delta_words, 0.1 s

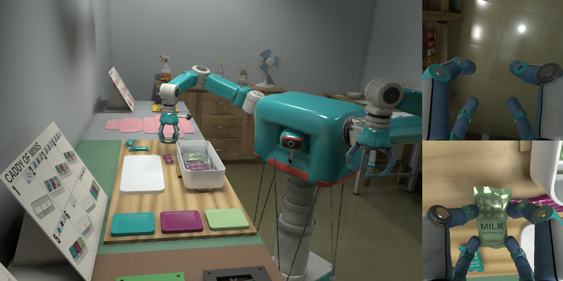R -165 462 1472, 0 100 0, -64 0 -77, 47, tips 0 -30 123, 31 0 123, 0 31 122, -31 0 123. L 441 334 864, 0 100 0, 36 0 93, 57, tips 0 35 123, 35 0 123, 0 -35 123, -35 0 123. Base. Camera 1323, 2 30 95, 100 -5 0

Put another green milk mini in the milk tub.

R right 13 up 36 near 10 ccw 2 close 15t500507498i491500497m500490497r510500497 L right 0 close 1t500499500i500500500m500500501r500500500 B500500500
